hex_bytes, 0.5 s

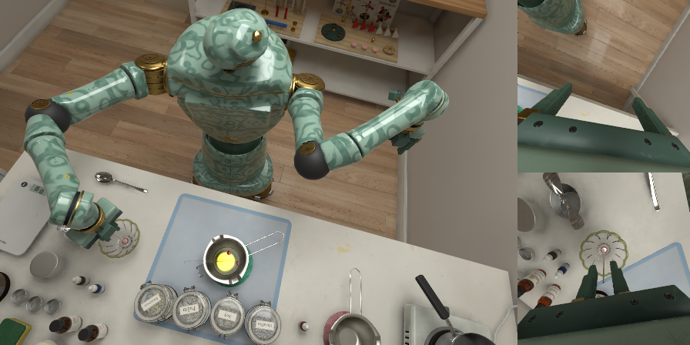R -335 772 183, -2 100 1, 54 0 84, 24. L 426 673 429, 0 100 0, 100 0 -8, 110. Base. Camera 913, 8 89 44, 100 -9 0

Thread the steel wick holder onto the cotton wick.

8127FA619800800800C82800800800800800800000800800800
